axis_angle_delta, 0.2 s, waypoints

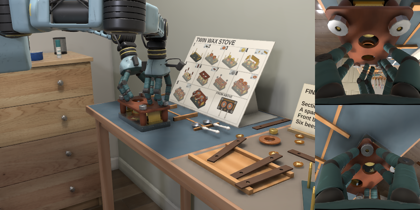R 468 -219 908, 0 0 -100, -83 -56 0, 31, tips 19 -23 131, 19 24 131, -19 23 131, -19 -23 131. L 442 -134 912, -2 -48 -88, 100 -4 0, 60, tips 19 38 131, 19 -38 132, -19 -38 131, -19 38 131. Base. Camera -62 -1103 1179, 49 83 -27, 85 -52 -3

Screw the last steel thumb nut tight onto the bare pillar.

right position: -0.6 -0.9 -0.2; rotation: 0.01 0.01 1.00 36.0; gripper: 3.1; thumb: 0.0 0.0 0.0; index: 0.0 0.0 0.0; middle: 0.0 0.0 0.0; ring: 0.0 0.0 0.0
left position: 0.1 0.0 -1.3; rotation: -0.71 -0.68 -0.17 0.3; gripper: 6.7; thumb: 0.1 0.3 0.1; index: 0.0 -0.3 0.1; middle: 0.0 0.0 0.0; ring: 0.0 0.0 0.0
base: 0.0 0.0 0.0
